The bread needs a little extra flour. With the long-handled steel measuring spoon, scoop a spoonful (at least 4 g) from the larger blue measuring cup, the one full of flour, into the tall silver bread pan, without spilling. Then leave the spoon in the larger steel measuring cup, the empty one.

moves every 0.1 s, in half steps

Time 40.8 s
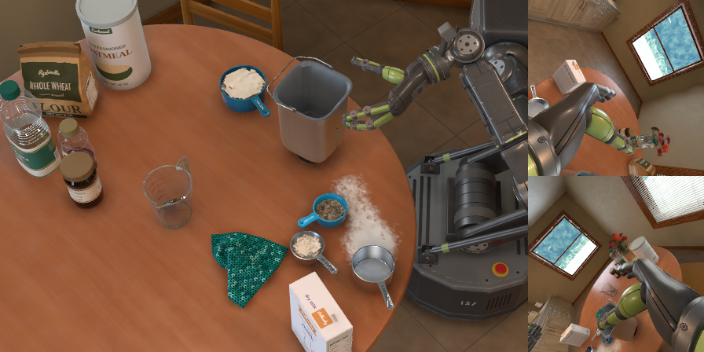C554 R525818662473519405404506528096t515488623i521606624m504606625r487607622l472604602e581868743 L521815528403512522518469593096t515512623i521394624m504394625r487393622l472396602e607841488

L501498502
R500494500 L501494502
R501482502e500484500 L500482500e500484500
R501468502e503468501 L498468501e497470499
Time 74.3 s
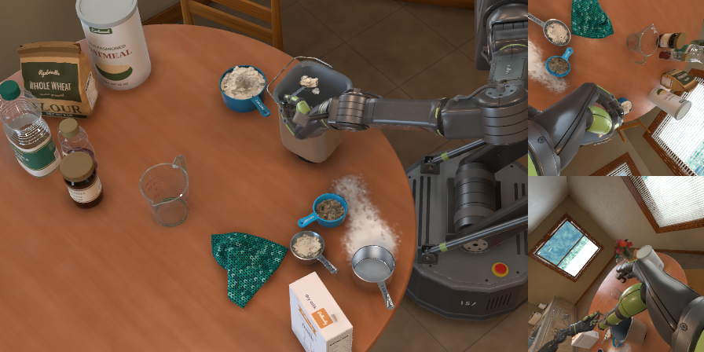C554 R524790662473519406404506528096t515488623i521606624m504606625r487607622l472604602e582840744 L490856558455517588524408530000t515460623i524448624m505447623r490457556l478458550e584798496

L485470538465526520500
L488474539467528523500
L492478539471532526500
L495478540474534526500
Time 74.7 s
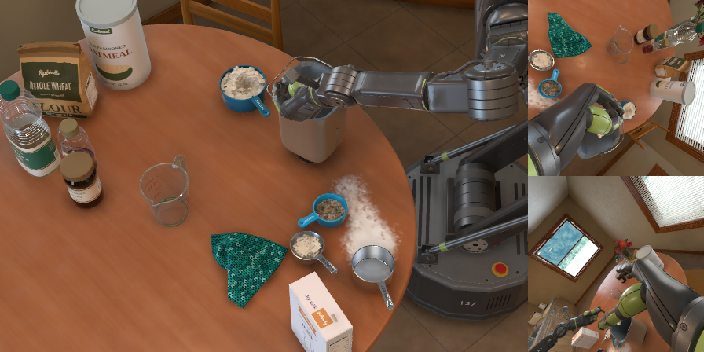C554 R524790662473519406404506528096t515488623i521606624m504606625r487607622l472604602e582840744 L488852567471531590548423542000t515460623i524448624m505447623r490457556l478458550e578790502

L496480541476532527500
L499482544475532528500
L505484545475534528500
L509486545475534528500
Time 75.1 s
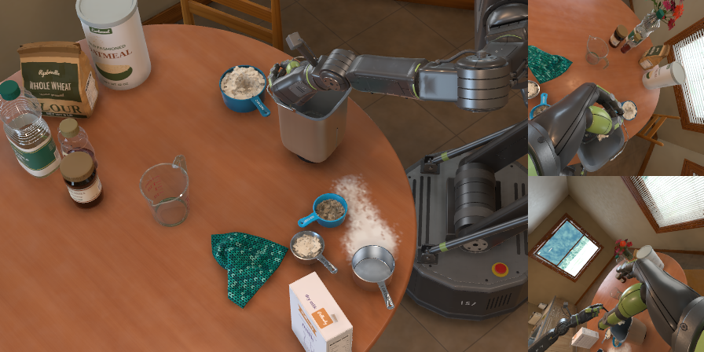C554 R524790662473519406404506528096t515488623i521606624m504606625r487607622l472604602e582840744 L488849576486544589573444539000t515460623i524448624m505448623r490457556l478458550e574788506

L513490543476532527500
L520490539478532531500
L526490534482530533500
L534490527487528537500
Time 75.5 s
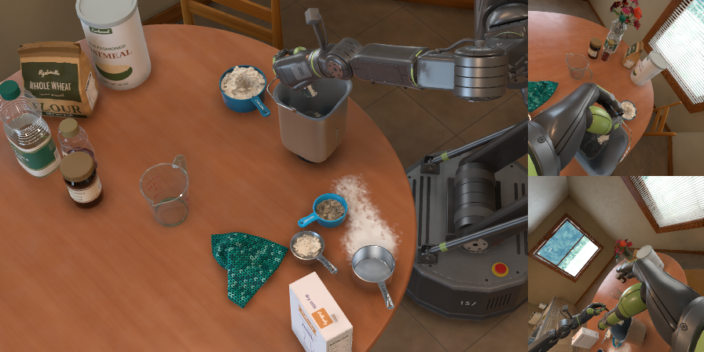C554 R524790662473519405404506528096t515488623i521606624m504606625r487607622l472604602e582840744 L492848584494555583591468527000t515460623i524447624m505448623r490457556l478458550e574785508

L540490521490528540500
L544492517491528542500
L544496512491528542500e515468519
L544498509494526542500e513492499
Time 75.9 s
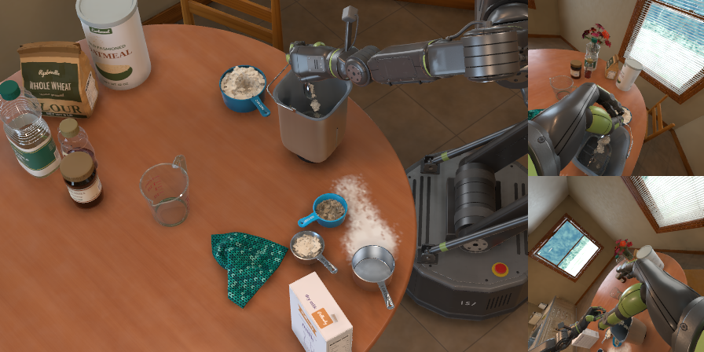C554 R524790662473519405404506528096t515488623i521606624m504606625r487607622l472604602e582840744 L500847587494558581599495510000t515460623i524447624m505448623r490457556l478458550e578777512

L545502507496526541500e513512483
L546506500496526541500e513530470
L545508495499528542500e515548453
L541508488505528541500e515562446
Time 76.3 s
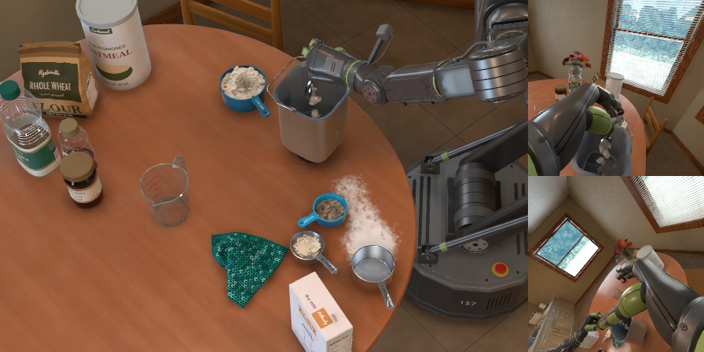C554 R524790662473519405404506528096t515488623i521606624m504606625r487607622l472604602e582840744 L510848587492557582594531488000t516460623i524447624m505449623r490457556l478458550e581783506

L539510480510528538500e511562455
L536512475512530537500
L533516472514532538500
L532520471516532537500
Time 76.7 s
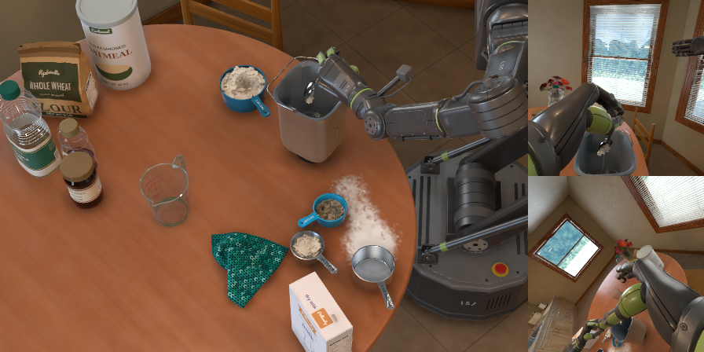C554 R524790662473519405404506528096t515488623i521606624m504606625r487607622l472604602e582840744 L517851582496546589578558474000t516460623i524447625m505449623r490457556l478458550e582795498

L527520471515530535500
L523520471515530535500
L519520473514528533500
L514518476512524530500
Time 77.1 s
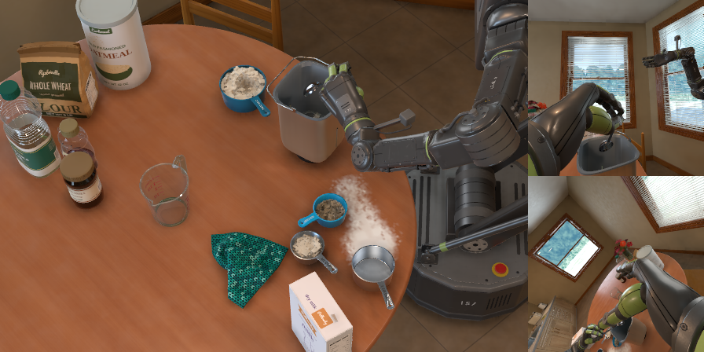C554 R524790662473519406404506528096t515488623i521606624m504606625r487607622l472604602e582840744 L522855576504536593554578468000t516460623i524446625m505449623r490457556l478458550e578809494

L511514482510518522500
L508508491507510512500
hold
hold
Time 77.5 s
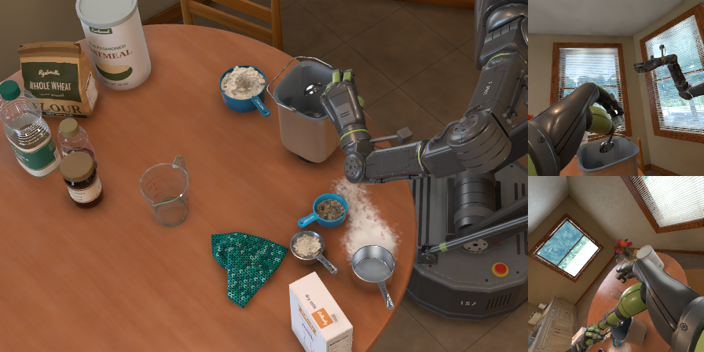C554 R524790662473519406404506528096t515488623i521606624m504606625r487607622l472604602e582840744 L523857574507532594546583468000t516460623i524446625m505449623r490457556l478458550e576814494

hold
hold
L501496502498502501500
hold
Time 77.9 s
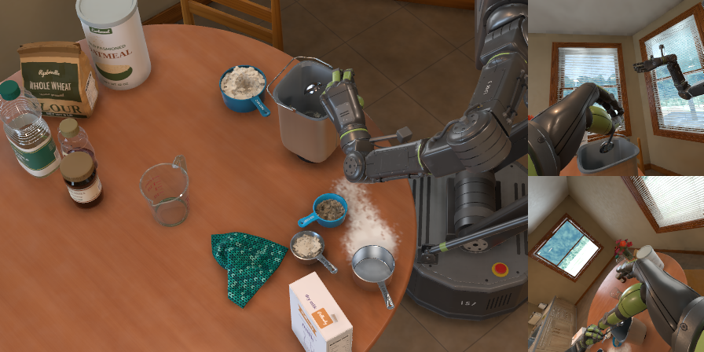C554 R524790662473519406404506528096t515488623i521606624m504606625r487607622l472604602e582840744 L523856574508533594545583467000t516460623i524446625m505449623r490457556l478458550e575814494

L503498501500500500500
hold
hold
hold
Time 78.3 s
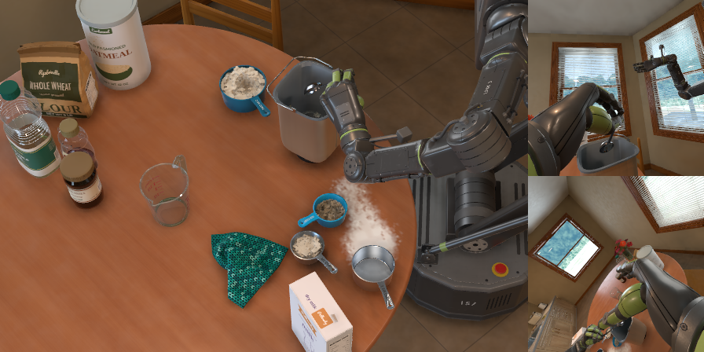C554 R524790662473519405404506528096t515488623i521606624m504606625r487607622l472604602e582840744 L523856574508533594545583468000t516460623i524446625m505449623r490457556l478458550e575814494

hold
hold
hold
hold
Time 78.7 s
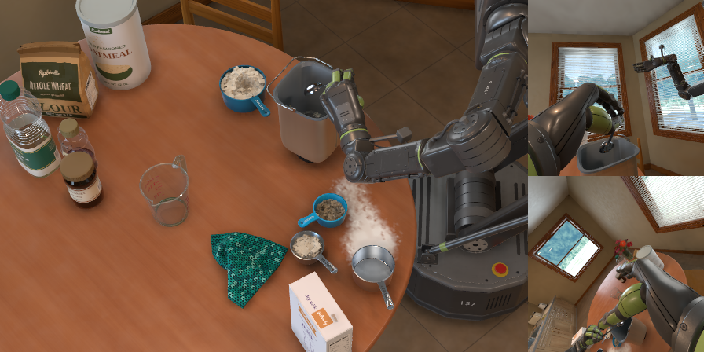C554 R524790662473519406404506528096t515488623i521606624m504606625r487607622l472604602e582840744 L523856574508533594546583468000t516460623i524446625m505449623r490457556l478458550e575814494

L498478501498500497500
L496456500493500492500e514462504
L494436501491500489500e519438510
L491424500491498484500e521424518
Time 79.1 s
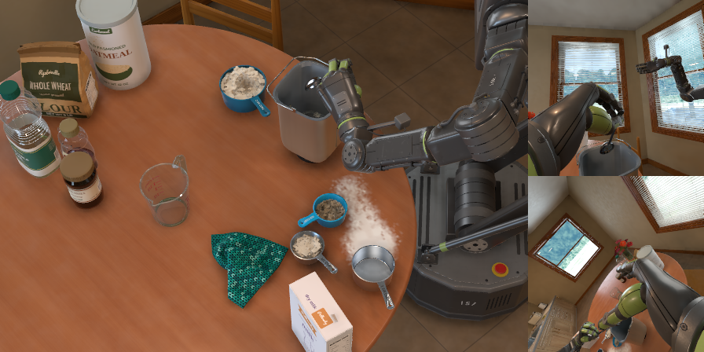C554 R524790662473519406404506528096t515488623i521606624m504606625r487607622l472604602e582840744 L521847573510536593551578464000t516460623i524446625m505449623r490457556l478458550e578806495

L489424497493496479500e523424521
L483428491494492473500
L476446482500484468500
L471462473504474463500
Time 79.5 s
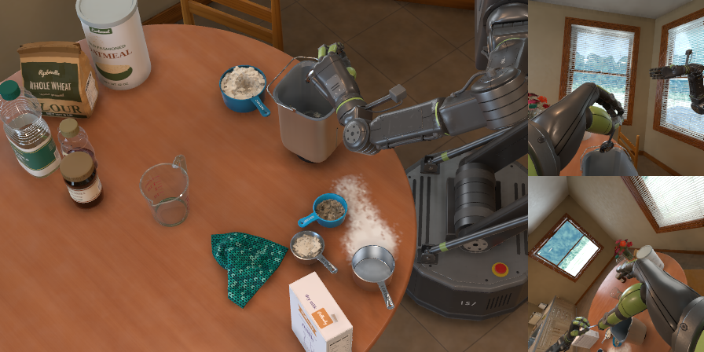C554 R524790662473519405404506528096t515488623i521606624m504606625r487607622l472604602e582840744 L517834570510536593570564468000t516460623i524446625m505449623r490457556l478458550e583792500

L469476465507470459500
L467482459509468456500e520456523
L468488456509466456500
L471492452509464456500
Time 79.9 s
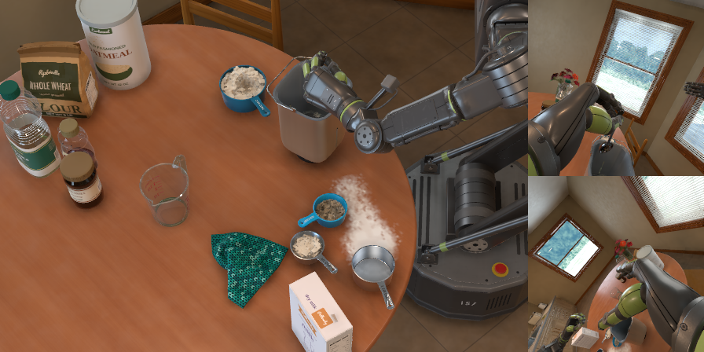C554 R524790662473519406404506528096t515488623i521606624m504606625r487607622l472604602e582840744 L509831562499530595590541488000t516460623i524446625m505449623r490457556l478458550e588783504

L477496447511462459500
L480498440511462459500e528472517
L485504437514462460500e533480509
L488510433514462460500e538490502
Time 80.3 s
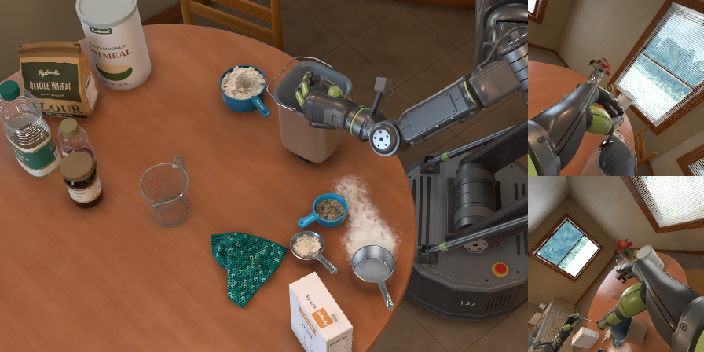C554 R524790662473519405404506528096t515488623i521606624m504606625r487607622l472604602e582840744 L503832548478524595598507521000t516460623i524446625m505449623r490457556l478458550e594777507

L495524430514460460500e538500495
L500536427515460462500e532500496
L506550425514458464500e518498499
L512558424514458464500
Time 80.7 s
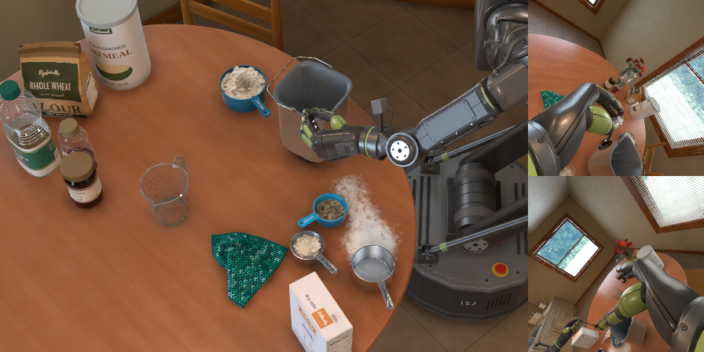C554 R524790662473519405404506528096t515488623i521606624m504606625r487607622l472604602e582840744 L502841531457523587584477548000t516460623i524446625m505449623r490457556l478458550e600777507

L519564423515458466500
L523570423516456468500
L529572422516454468500
L537572419517454470500e495502498
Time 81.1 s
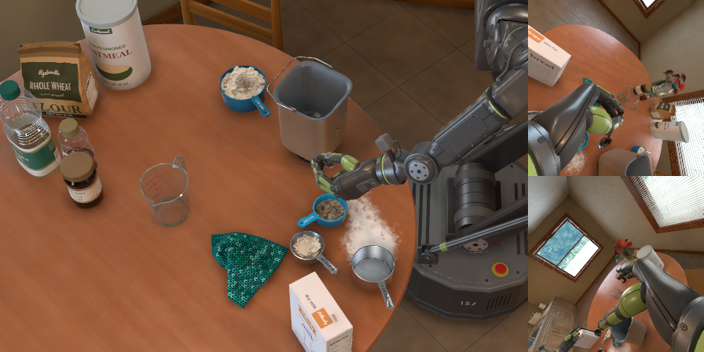C554 R524790662473519405404506528096t515488623i521606624m504606625r487607622l472604602e582840744 L507856514436526572556452567000t516460623i524447625m505449623r490457556l478458550e601777506

L545572422517454472500e492502498
L551572423517452472500e491504496
L555570426518452474500e487504498
L558566428516452475500
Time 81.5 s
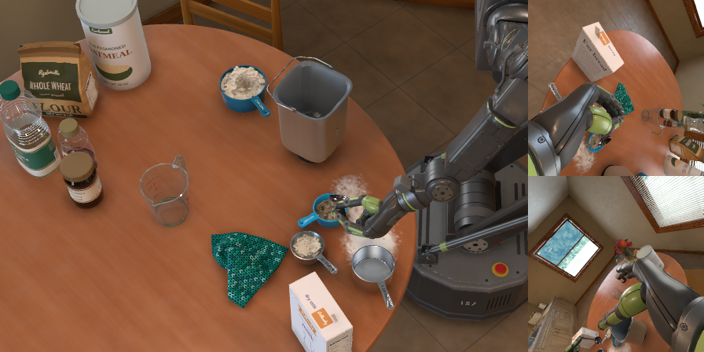C554 R524790662473519406404506528096t515488623i521606624m504606625r487607622l472604602e582840744 L516871498422532553524436573000t516460623i524447625m505449623r490457556l478458550e598778505

L560556436515454478500
L565546440514456480500
L568540446513456483500
L570534449513456486500
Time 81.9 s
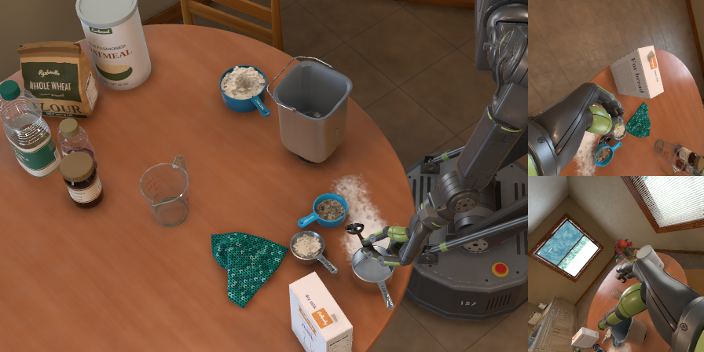C554 R524790662473519406404506528096t515488623i521606624m504606625r487607622l472604602e582840744 L531883482412541525485427566000t516460623i524447625m505449623r490457556l478458550e595778506

L568532453513458486500
L563528457513460486500
L554524465511466487500
L541516475507474492500
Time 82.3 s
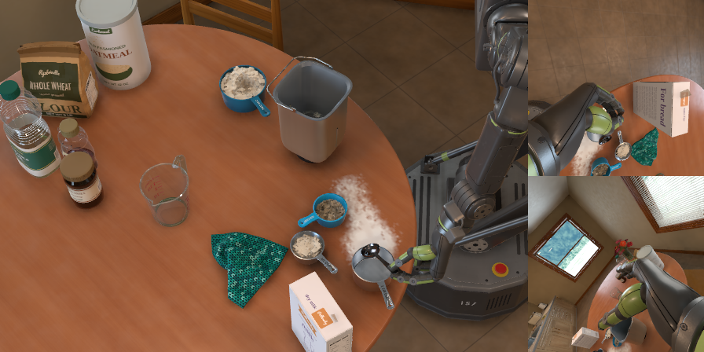C554 R524790662473519406404506528096t515488623i521606624m504606625r487607622l472604602e582840744 L544890473413548505461424552000t516460623i524447625m505449623r490457556l478458550e594779506

L523508487504484495500
L508502498
L501498502
hold
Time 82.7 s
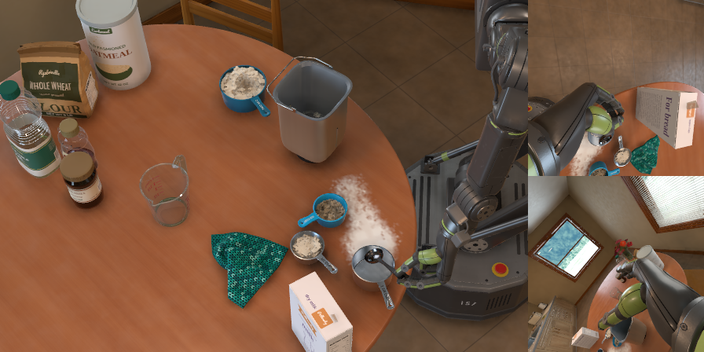C554 R524790662473519406404506528096t515488623i521606624m504606625r487607622l472604602e582840744 L545891471413549502458424550000t516460623i524447624m505449623r490457556l478458550e593779506

hold
hold
L499496503
L497496504
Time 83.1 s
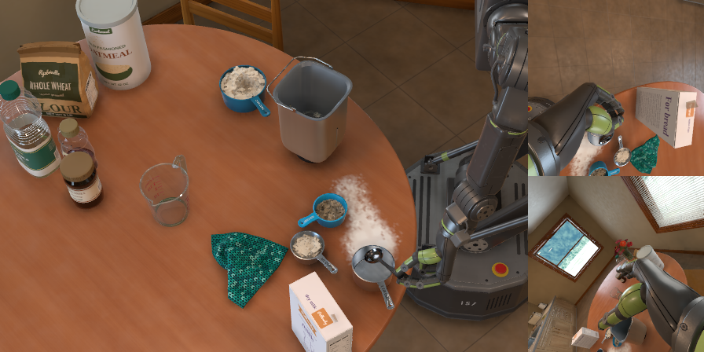C554 R524790662473519406404506528096t515488623i521606624m504606625r487607622l472604602e582840744 L545891471413549502458424550000t516460623i524447624m505449623r490457556l478458550e593779506

hold
hold
hold
L509510511496498505500
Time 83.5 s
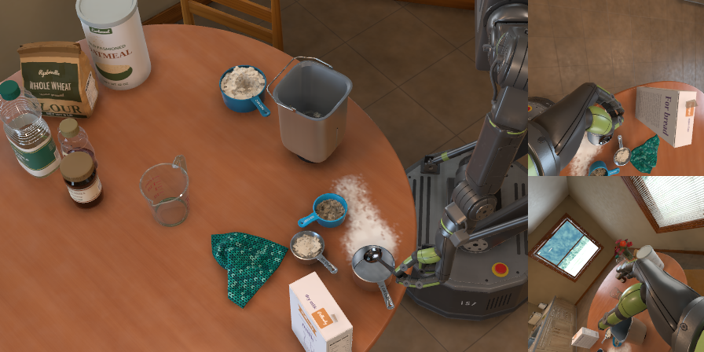C554 R524790662473519406404506528096t515488623i521606624m504606625r487607622l472604602e582840744 L545891472413549501458424550000t516460623i524447624m505449623r490457556l478458550e593779506

L516522521490494510500
L519532526489492513500
L517534522489492513500e461544480
L512536516494494510500
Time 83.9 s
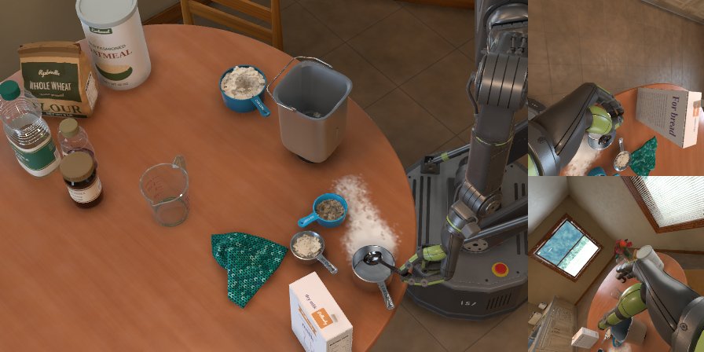C554 R524790662473519406404506529096t515488623i521606624m504606625r487607622l472604602e582840744 L549898476409541493462425554000t516460623i524447624m505449623r490457556l478458550e583785504

L506534510498496505500
L501530506502498503500
L501530506504500503500
L498532505504500503500
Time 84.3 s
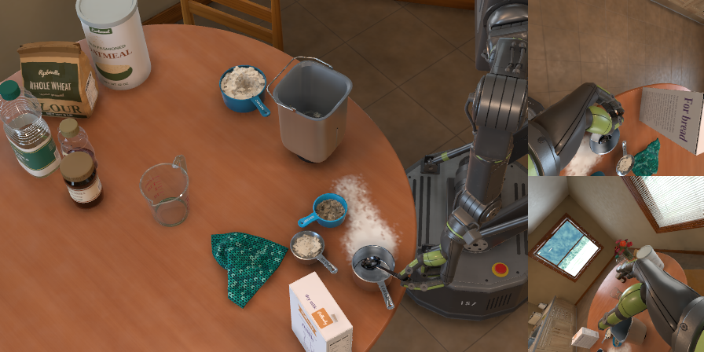C554 R524790662473519406404506528096t515488623i521606624m504606625r487607622l472604602e582840744 L548905477408539492463423552000t516460623i524447624m505449623r490457556l478458550e582793499

L498530505
L498526505503500501500
L500520504
hold
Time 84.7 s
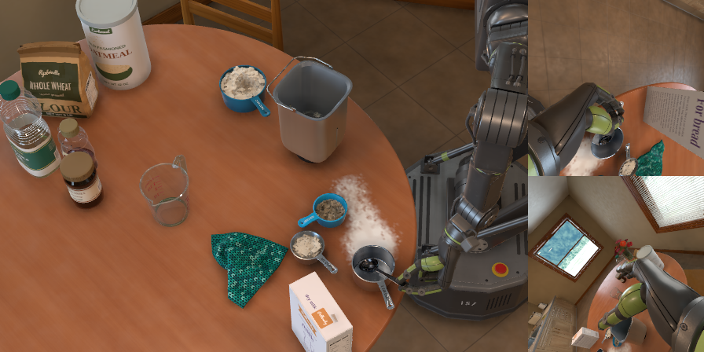C554 R524790662473519406404506528096t515488623i521606624m504606625r487607622l472604602e582840744 L548911478408538493464422551000t516460623i524447625m505449623r490457556l478458550e583799496

L501500502
hold
hold
Lt498508500i500496500m500496500
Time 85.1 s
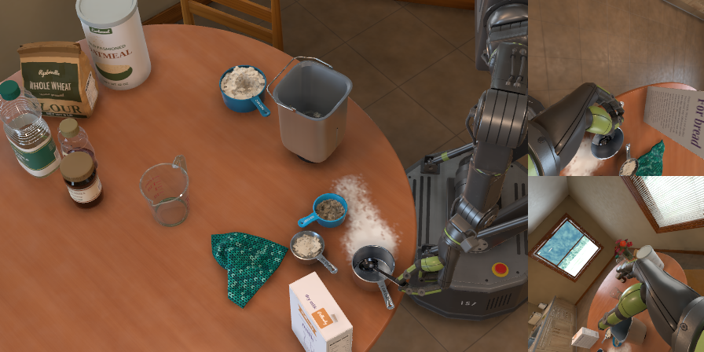C554 R524790662473519406404506528096t515488623i521606624m504606625r487607622l472604602e582840744 L548910478408538493464422551000t516460623i524447625m505449623r490457556l478458550e583800496

Lt499507500i499496500m501496500
Lt500507500
Lt500510500i500496500m501496500
Lt498512501i499496500m499496500
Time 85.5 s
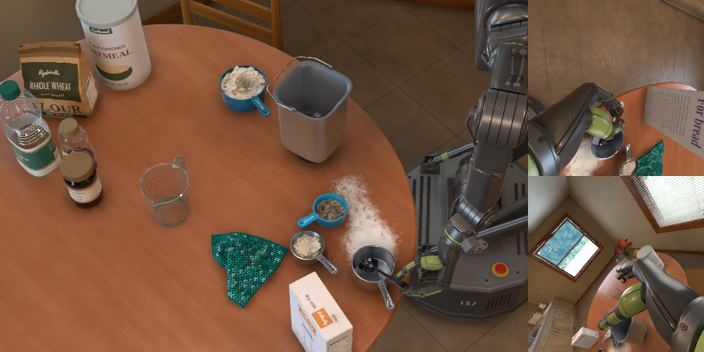C554 R524790662473519406404506528096t515488623i521606624m504606625r487607622l472604602e582840744 L548910478408538493464422551012t515470623i523442624m506444623r490457556l478458550e583800496

Lt497512501i499496500m499495500
Li499496500m499494501
Li499495500m499494501
Li499495500m499494501
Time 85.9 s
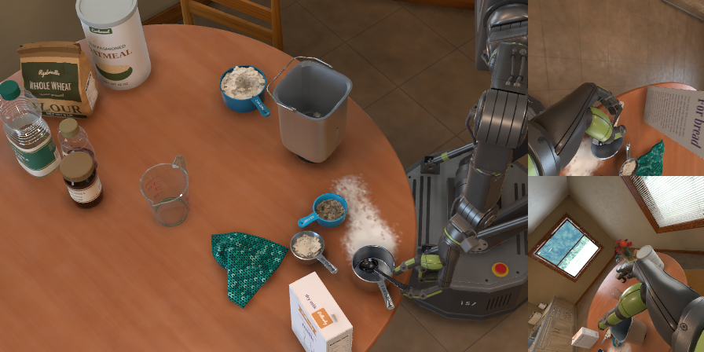C554 R524790662473519406404506528096t515488623i521606624m504606625r487607622l472604602e582840744 L548910478408538493464422551028t512480624i522436624m505437624r490457556l478458550e583800496

Li500494501m499494502
Li500494501m500493502
Lt500499500i500494501m500494501
Li500495500m500494500
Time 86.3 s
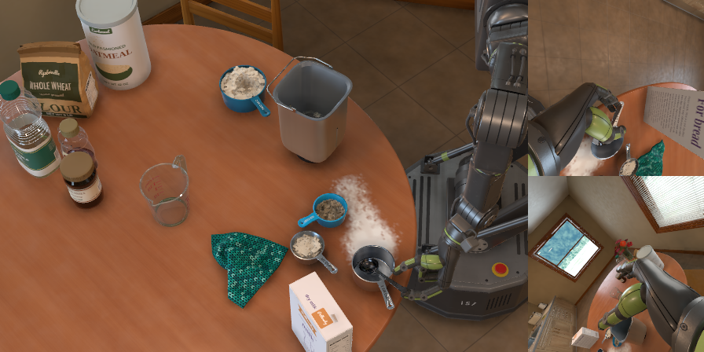C554 R524790662473519406404506528096t515488623i521606624m504606625r487607622l472604602e582840744 L548910478408538493464422551035t512480624i522429625m504429625r490457556l478458550e583800496

L503500501
L505502502
L513500502
L524496502
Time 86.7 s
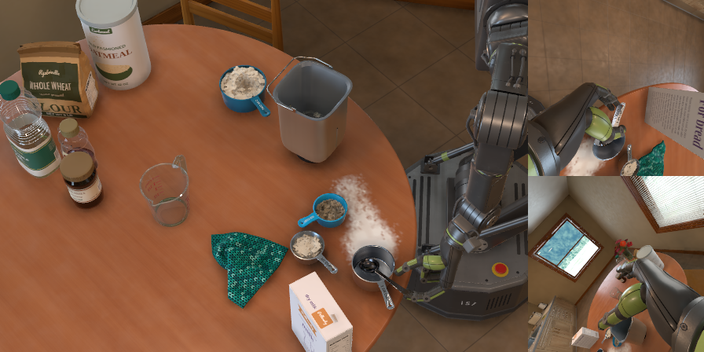C554 R524790662473519406404506528096t515488623i521606624m504606625r487607622l472604602e582840744 L550911478408538493464422551037t512479624i522427625m504426625r490457556l478458550e583800495

L532486505501500502500t500501500
L534468504i499499500
L530446504
L525426504
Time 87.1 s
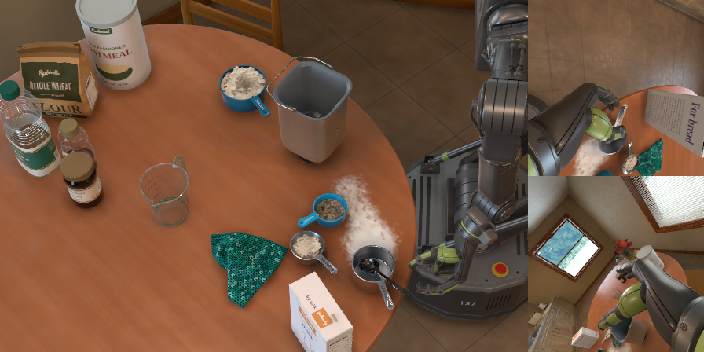C554 R524790662473519406404506528096t515488623i521606624m504606625r487607622l472604602e582840744 L556903478408538493464421550038t512480624i521426625m504426625r490457556l478458550e584794498

L520418503
L515426503
L511446503
L505474502e498478517
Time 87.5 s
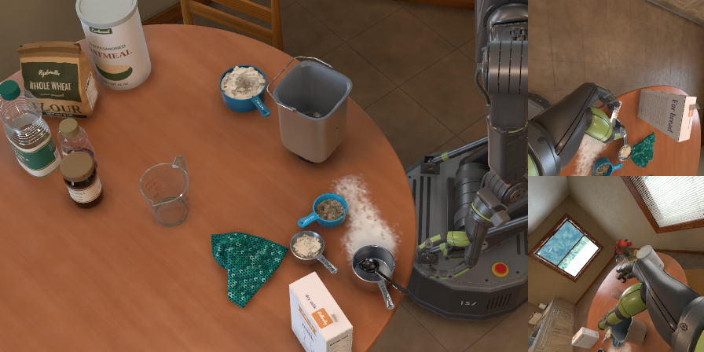C554 R524790662473519405404506528096t515488623i521606624m504606625r487607622l472604602e582840744 L559889479408538493464422551038t512480624i521426625m504426625r490457556l478458550e585780507

L502492499
hold
hold
hold
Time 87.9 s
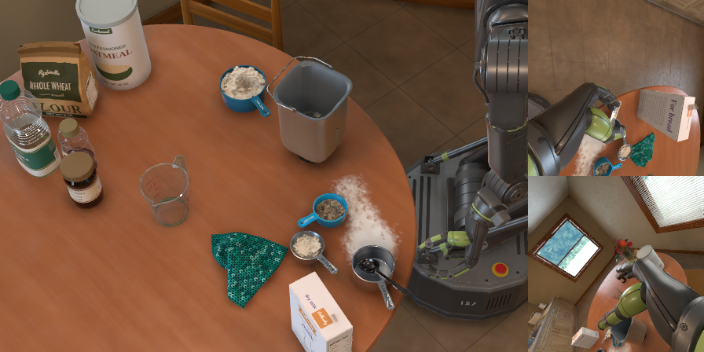C554 R524790662473519406404506528096t515488623i521606624m504606625r487607622l472604602e582840744 L559889479408538493464421550038t512480624i521426625m504426625r490457556l478458550e585780507

hold
hold
hold
hold
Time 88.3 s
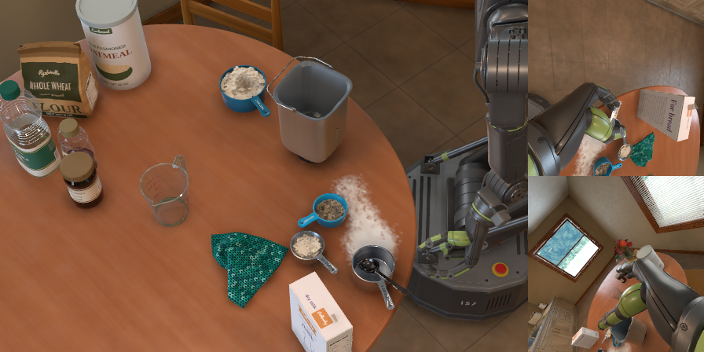C554 R524790662473519406404506528096t515488623i521606624m504606625r487607622l472604602e582840744 L559889479408538493464422550038t512480624i521426625m504426625r490457556l478458550e585780507

hold
hold
hold
hold
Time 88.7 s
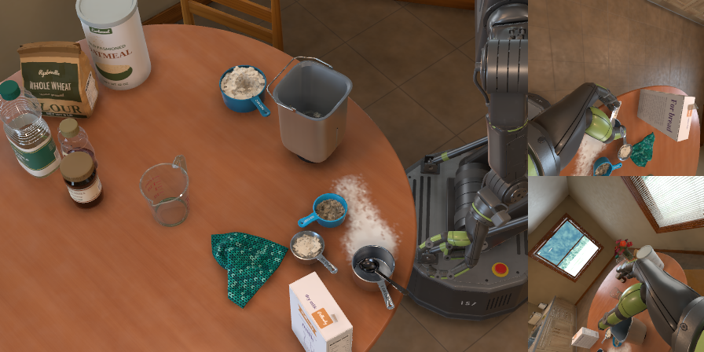C554 R524790662473519406404506528096t515488623i521606624m504606625r487607622l472604602e582840744 L559889479408538493464422550038t512480624i521426625m504426625r490457556l478458550e585780507

hold
hold
hold
hold
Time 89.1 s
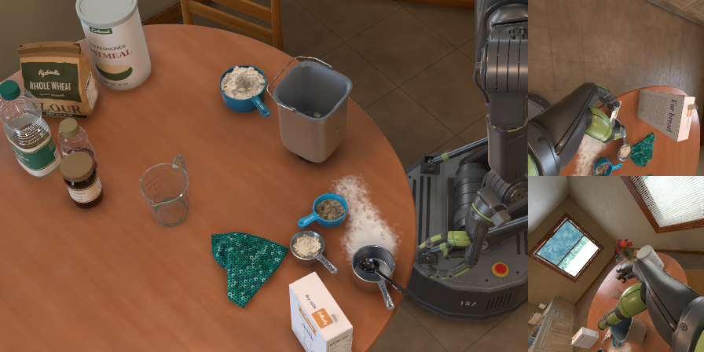C554 R524790662473519406404506528096t515488623i521606624m504606625r487607622l472604602e582840744 L559889479408538493464422550038t512480624i521426625m504426625r490457556l478458550e585780507

done
